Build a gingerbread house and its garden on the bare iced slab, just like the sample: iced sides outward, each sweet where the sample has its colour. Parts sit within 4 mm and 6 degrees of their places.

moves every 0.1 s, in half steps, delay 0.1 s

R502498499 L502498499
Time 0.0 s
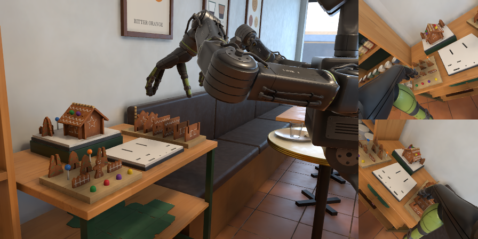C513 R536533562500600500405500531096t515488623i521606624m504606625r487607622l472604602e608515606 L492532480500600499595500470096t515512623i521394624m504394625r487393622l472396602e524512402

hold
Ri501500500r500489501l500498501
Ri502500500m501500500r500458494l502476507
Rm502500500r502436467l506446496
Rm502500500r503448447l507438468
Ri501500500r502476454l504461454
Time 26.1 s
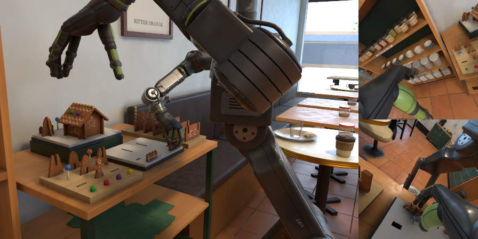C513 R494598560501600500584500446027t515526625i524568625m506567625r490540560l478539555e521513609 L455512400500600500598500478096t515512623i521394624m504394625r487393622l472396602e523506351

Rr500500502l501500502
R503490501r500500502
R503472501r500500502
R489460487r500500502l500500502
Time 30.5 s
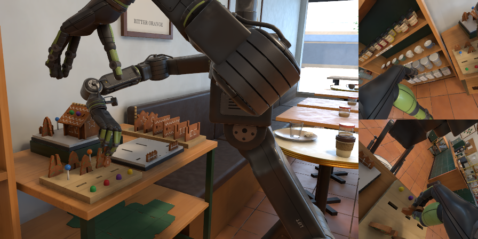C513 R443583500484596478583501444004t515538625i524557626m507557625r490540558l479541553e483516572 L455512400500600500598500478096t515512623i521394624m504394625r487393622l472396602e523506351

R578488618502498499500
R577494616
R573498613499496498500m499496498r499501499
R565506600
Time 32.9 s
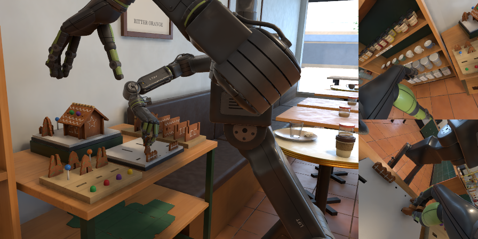C513 R469590541488596475583496444004t515538624i524557626m506557625r490543555l478542551e509517602 L455512400500600500598499478096t515512623i521394624m504394625r487393622l472396602e523506351

hold
R504496503
R504494503
hold
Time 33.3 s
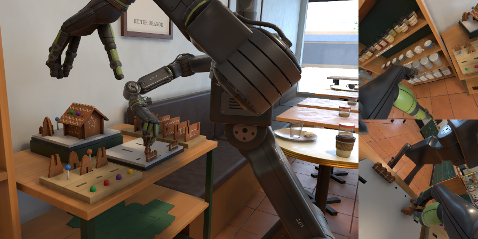C513 R469590541488596475583496444004t515538624i524557626m506557625r490543555l478542551e509517602 L455512400500600500598500478096t515512623i521394624m504394625r487393622l472396602e523506351

R503498501499500498500
R503502501
R503506501
R503508501
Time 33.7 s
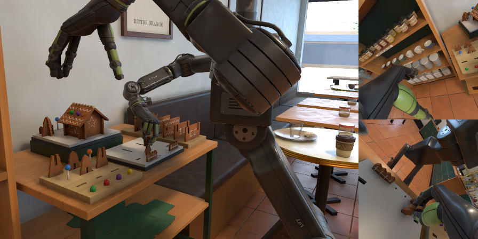C513 R469590541488596475583495444004t515538624i524557626m506557625r490543555l478542551e509518602 L455512400500600500598500478096t515512623i521394624m504394625r487393622l472396602e523506351

R503508501
R503508501
R503508501
R503506501
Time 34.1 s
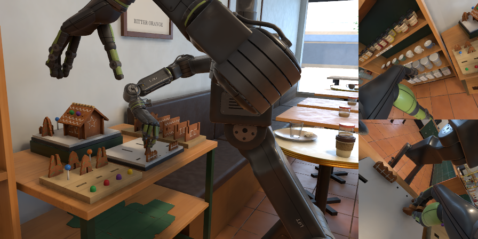C513 R469593541488596475583495444004t515538624i524557626m506557625r490543555l478542551e509519602 L455512400500600500598500478096t515512623i521394624m504394625r487393622l472396602e523506351

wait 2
Rt500505499i499497499m500498499
Rt500501500i500499500m500499500
Rt500498500i500502500m500502500
Rt500497500i500504500m500504500
Rt500492500i500508500m500509500r500499501l500499501
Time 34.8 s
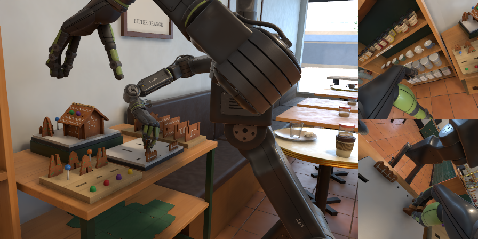C513 R469593541488596475583495444007t515536625i524558626m506559625r490543555l478542551e509519601 L455512400500600500598500478096t515512623i521394624m504394625r487393622l472396602e523506351

Rt500489500i500510500m500510500r500499502l500500503
Rt500492500i500507500m500506501r500498506l500499504
Rr500499504
Rr500498507l501498505
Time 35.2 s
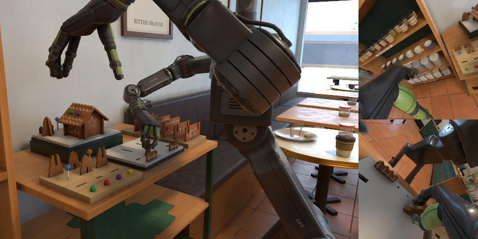C513 R469593541488596475583495444026t515527625i524567626m506568625r490542559l478541554e509519601 L455512400500600500598500478096t515512623i521394624m504394625r487393622l472396602e523506351

Rm500499500r500499505l501498503
R503488501r500499505l501499503
R503464501r500500502l500500502
R511444513502500499500
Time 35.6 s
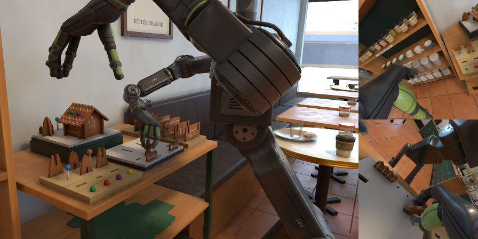C513 R469591541489596475583495444026t515526625i524568626m506567626r490540565l479539558e509517602 L455512400500600500598499478096t515512623i521394624m504394625r487393622l472396602e523506351

R534444541505500497500
R556454568511500495500
R570468588517498489500
R576478596522498487500
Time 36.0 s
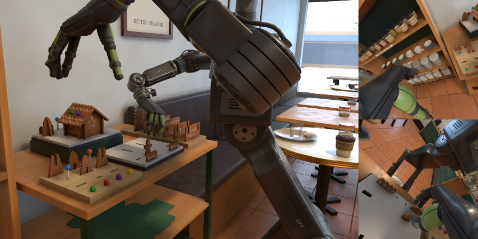C513 R478580552491598480583496444026t515526625i524568626m506567626r490540566l478539559e521511609 L455512400500600500598500478096t515512623i521394624m504394625r487393622l472396602e523506351

R579484597527500487500
R579488597531500485500
R577490598530498483500e562484518
R577494598530498483500
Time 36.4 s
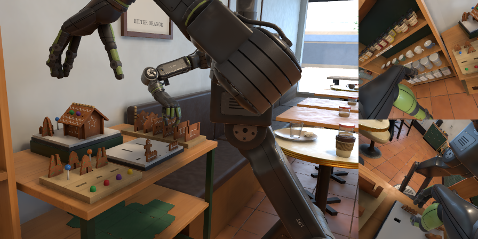C513 R495577574502600500583499444026t515526625i524568626m506567626r490540566l478539560e537508615 L455512400500600500598500478096t515512623i521394624m504394625r487393622l472396602e524506351

R576496596528498484500
R572502592522498487500
R563508578516500492500
R547516559511500495500
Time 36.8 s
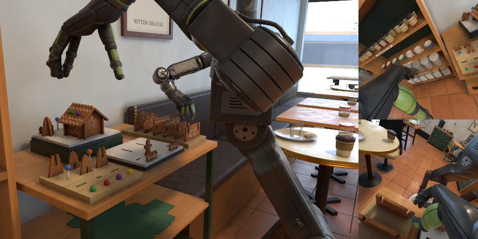C513 R512577595512598518583500444026t515526625i524568626m506567626r490540566l478539560e551508616 L455512400500600500598500478096t515512623i521394624m504394625r487393622l472396602e524506351

R526526534
R510526515
R502514504
R500502500502500499500
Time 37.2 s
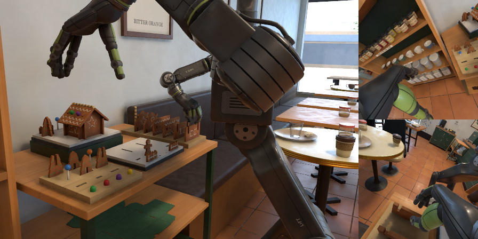C513 R517582602513597521583501444026t515526625i524568626m506567626r490540566l478539560e554509616 L455512400500600500598500478096t515512623i521394624m504394625r487393622l472396602e524506351

hold
R502500499
R502504499t500506500i500494500m500494500
R499514498
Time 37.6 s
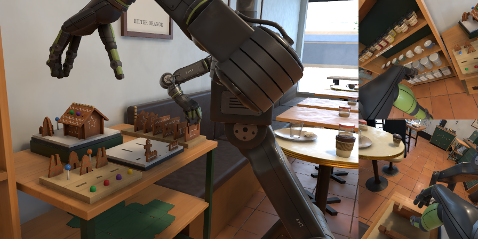C513 R517582601514597522583501444026t515526625i524567626m506567626r490540566l478539560e553509616 L455512400500600500598500478096t515512623i521394624m504394625r487393622l472396602e524506351

R498524496t500506500i500494500m500494500
R499528498t500506500i500494500m500494500
R500524500t500505500i500494500m500494500
R500516500t500506500i499494500m500494500
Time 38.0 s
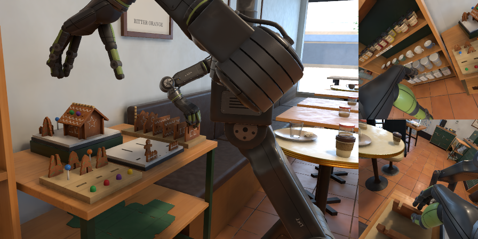C513 R517588601514597522583501444010t515534625i524560626m506559626r490540566l478539560e551510616 L455512400500600500598500478096t515512623i521394624m504394625r487393622l472396602e524506351

R502508499t500506499i499493499m500494499
R502504499t500501499i500493499m500499499
Rt500506498i500497499m500497498
Rt501511496i499497498m499496497r500500497l501500497
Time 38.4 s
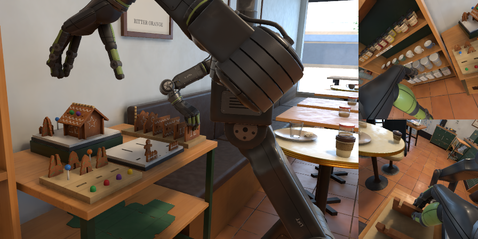C513 R517589601514597522583501445005t515535625i525554626m506555626r490540566l478539560e550510616 L455512400500600500598500478096t515512623i521394624m504394625r487393622l472396602e524506351

Rt501512496
Rm500496498r500500497
Rt500509497i499495498r500500497l501500498
R500494500r500500497l501500498
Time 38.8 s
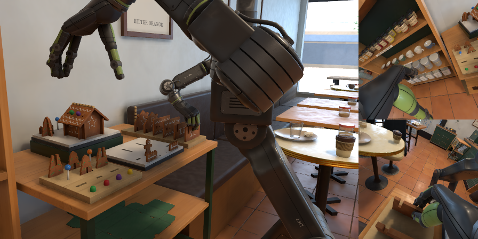C513 R517589601514597522583501444004t515537624i524556625m506556625r490540563l479539557e550510616 L455512400500600500598500478096t515512623i521394624m504394625r487393622l472396602e524506351

R500482500
R496462497500498500500r500500497l500500498
R488440493500490500500
R470420484500476500500r500501497l500500498
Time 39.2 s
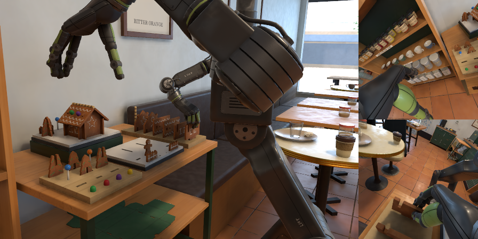C513 R516584601513597522584501446004t515537624i524555625m507556625r490540560l479539554e552509616 L455512400500600500598500478096t515512623i521394624m504394625r487393622l472396602e524506351

R447406470500456500500e449474496 Le501500502
R427404460502440499500e420464492
R414416456502430499500m499495498r499501499l500501499e400450482
R409438451500424500500e390432467
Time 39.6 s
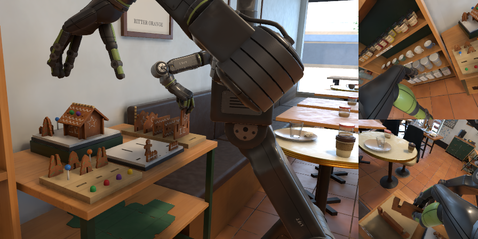C513 R503564594504597525598501480004t515537624i524555625m507556625r491541557l479539553e536501614 L455512400500600499598500478096t515512623i521394624m504394625r487393622l472396602e523506351

R405458451500422500500e389416450
R403478452502422499500r500501499l500501499e396432442
R403502452500422500500e404454436
R406532453500424500500e415474439
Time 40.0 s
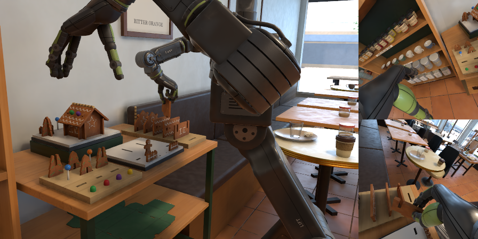C513 R481557582490597524592501539004t515537624i524555625m506556625r490542557l478541552e513487602 L455512400500600500598500478096t515512623i521394624m504394625r487393622l472396602e523506351

R413564458500428500500e425504448
R430586465498436501500
R455592477498452501500e459552480
R478582491499470503500e476552492
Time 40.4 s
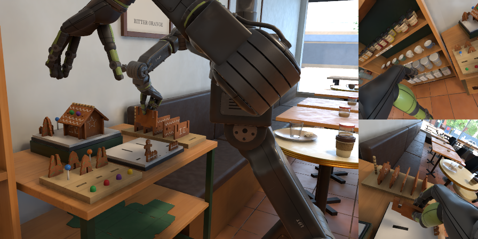C513 R462571573480597516561500579004t515537624i524555625m506556625r490542556l478541551e499492593 L455512399500600500598500478096t515512623i521394624m504394625r487393622l472396602e523506351

R493566499497486504500
R503544501
R503518501
R503502501500500500500
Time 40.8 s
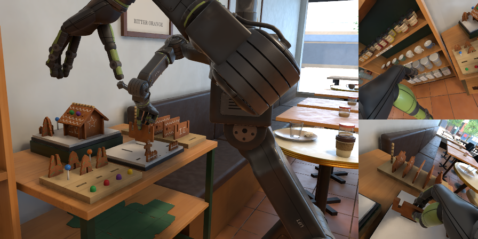C513 R460584572477597513553501585004t515537624i524555625m506556625r490542556l478541551e497498592 L455512400500600500598500478096t515512623i521394624m504394625r487393622l472396602e523506351

R503498501
hold
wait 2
R504498503
hold
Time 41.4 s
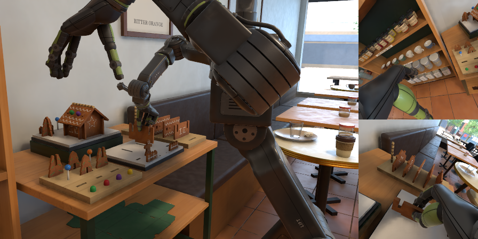C513 R460584572478597513553500585004t515537624i524555625m506556625r490542556l478541551e497498592 L455512400500600500598500478096t515512623i521394624m504394625r487393622l472396602e523506351

hold
hold
R502502504500502500500
R500506504499504498500
R501508502499504498500
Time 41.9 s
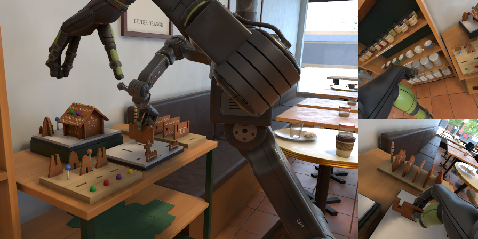C513 R460585573478597514554500584004t515537624i524555625m506556625r490542556l478541551e497499592 L455512400500600500598500478096t515512623i521394624m504394625r487393622l472396602e523506351

R501508502
R503508501
R503510501
R503510501
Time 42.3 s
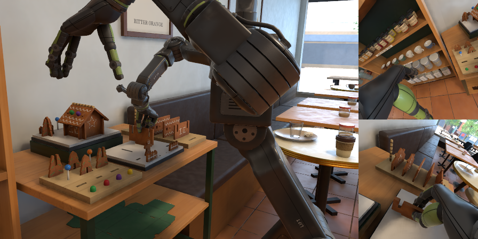C513 R460587573479597514555500584004t515537624i524555625m506556625r490542556l478541551e496500591 L455512400500600500598500478096t515512623i521394624m504394625r487393622l472396602e523506351

R503510501
hold
hold
Rt501508498i499496499m500496499r500501500
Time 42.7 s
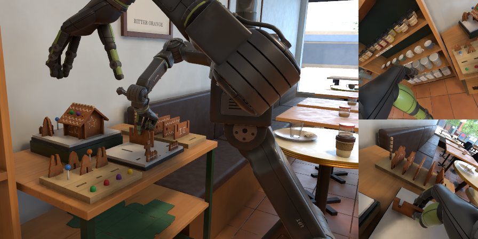C513 R460589573479597514555500584004t515536624i524555625m507556626r490542556l478541551e496501591 L455512400500600500598500478096t515512623i521394624m504394625r487393622l472396602e523506351

Rt500503499i499498499m500498499
Rt500499500i500501500m500501500r500499500
R502500504t500497500i500503500m500503500r500499500
Rt500496500i500505500m500505500
Rt500490500i500511500m500511500r500500503l500500502
Rt500492500i500509500r500499504l500499503
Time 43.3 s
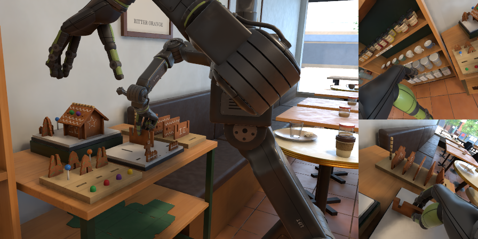C513 R460589573479597514555500584015t515531624i524561625m506561626r490541557l478541551e496501591 L455512400500600500598500478096t515512623i521394624m504394625r487393622l472396602e523506351

Rt500495500m500506500l501498504
Rr500499506l501498505
Rl500500503
R503496501r500500504l500500503
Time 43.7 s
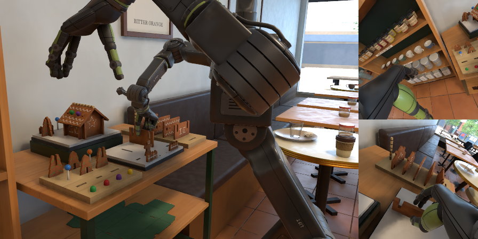C513 R460589573479597514555500584026t515526624i524567625m506567626r490540563l479539557e496501591 L455512400500600500598500478096t515512623i521394624m504394625r487393622l472396602e523506351

R503480501r500500502
R504460503500502500500r500500502l500500502
R525450519497516499500
R551452540493534499500
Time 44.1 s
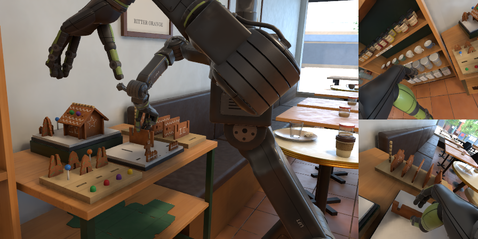C513 R462582574480597514559501581026t515526624i524567625m506567626r490540566l478539559e499497594 L455512399500600500598499478096t515512623i521394624m504394625r487393622l472396602e523506351

R566466557490554498500
R569482560487570497500
R566490557486578498500e569502544
R562492554486578498500
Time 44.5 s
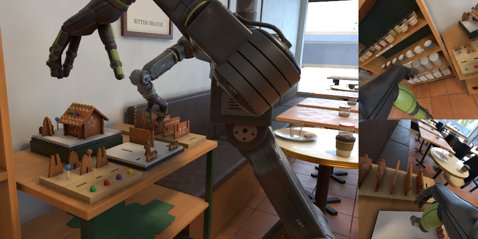C513 R477577587488598513590506543026t515526624i524567625m506567626r490540566l478540559e514497605 L455512400500600500598500478096t515512623i521394624m504394625r487393622l472396602e523506351

R561494552486578498500
R561496552487578497500
R565498555487576495500
R568500556485574496500
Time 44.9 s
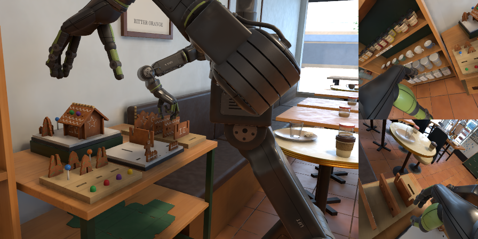C513 R491576598496600507599505484026t515526624i524567625m506567626r490540566l478540559e532500613 L455512400500600500598500478096t515512623i521394624m504394625r487393622l472396602e523506351

R568506556488566499500
R565512555490556498500
R545524538495534498500
R522532518497514499500
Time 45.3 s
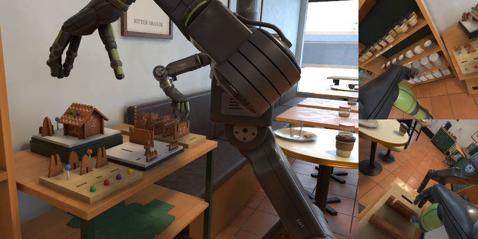C513 R504580609498600500584501445026t515526624i524567625m506567626r490540566l478540559e549505616 L455512400500600500598500478096t515512623i521394624m504394625r487393622l472396602e523506351

R507524505
hold
hold
hold
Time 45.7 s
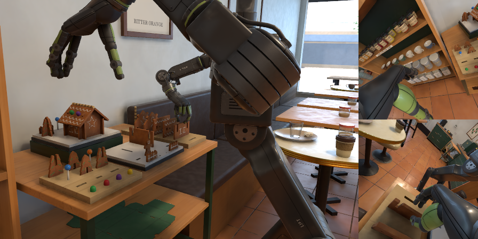C513 R505583610499600500583501444026t515526624i524567625m506567626r490540566l478540559e549506616 L455512400500600500598500478096t515512623i521394624m504394625r487393622l472396602e523506351

hold
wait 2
R499498498
hold
hold
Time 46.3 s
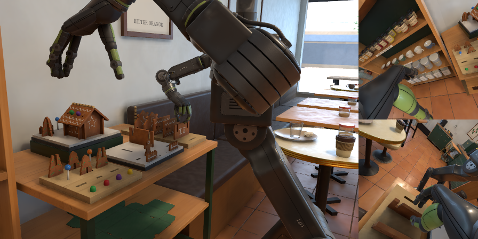C513 R505583610499600500583501444026t515526624i524567625m506567626r490540566l478540559e549506616 L455512400500600500598500478096t515512623i521394624m504394625r487393622l472396602e523506351

hold
R502510499t500505500i500495500m500494500
R501520497502498499500
R501524497t500505500m500494500
R500522500t500504500i499495500m500494500
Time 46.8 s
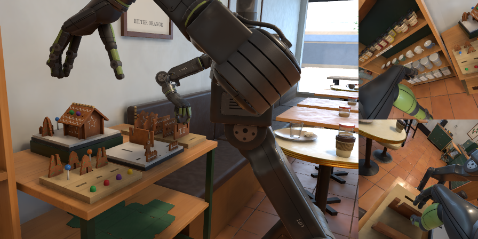C513 R505586610499600501583501445017t515530624i524563625m506562626r490540566l478540559e547506616 L455512400500600500598500478096t515512623i521394624m504394625r487393622l472396602e523506351

R500516500t500504500i500495500m500494500
R500510500t500504500i500495500m500494500
Rt500505500i500495500m500494500
Rt500505500i500495500m500494499
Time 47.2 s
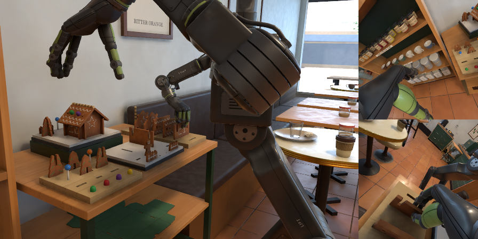C513 R505589610499600501583501445007t515534625i524558625m507556626r490540566l478540559e546507616 L455512400500600500598500478096t515512623i521394624m504394625r487393622l472396602e523506351

Rt500500499i500495500m500499499
Rt500503499i500497500m500497499
Rt501508498i499498499m499496498r500500499
Rt501513496i499497498m499494497r500500497l501500497
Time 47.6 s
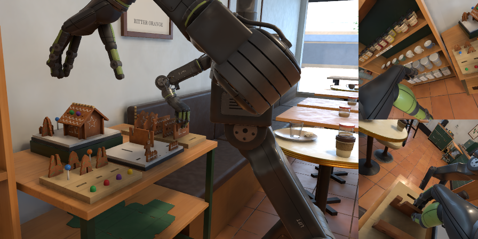C513 R505589610499600501583501445005t515534625i524554626m507554626r490540566l478540559e546507616 L455512400500600500598500478096t515512623i521394624m504394625r487393622l472396602e523506351

hold
Rt501511497r500500497
Ri499496498r500500497l501501498
R499486498l501500498
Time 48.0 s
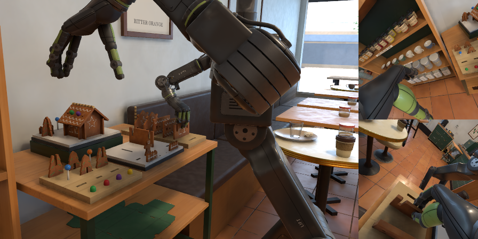C513 R505589610499600501583501445004t515536625i524555625m506554626r490540563l479540556e546507616 L455512400500600500598500478096t515512623i521394624m504394625r487393622l472396602e523506351

R498470496501502502500m500494498r500500497l500500498
R486452485501508502500r500500497l500500498
R468438467500516500500
R443432443500534500500r500501497l500501498
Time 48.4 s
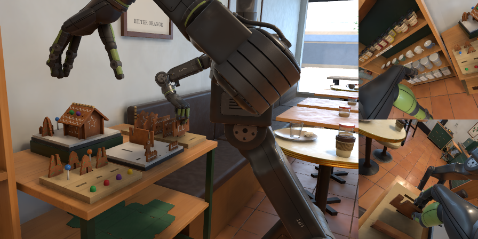C513 R502582607498600501581502441004t515536625i524555625m507554626r491540559l479540554e547505616 L455512400500600500598500478096t515512623i521394624m504394625r487393622l472396602e523506351

R425434423500554500500
R413446413499566498500
R409456411498574501500r499501499l500501499
R412468412498578501500
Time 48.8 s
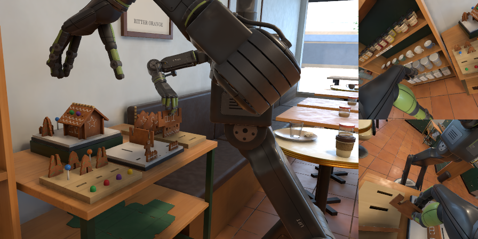C513 R485569591499600501550501413004t515536625i524555625m507554626r491541557l479541552e539502615 L455512400500600500598500478096t515512623i521394624m504394625r487393622l472396602e523506351

R412478412499580503500e472486494
R411490410499580503500m499494497r500501499l500500499e471482492
R409500409499580503500
R409520409499576503500
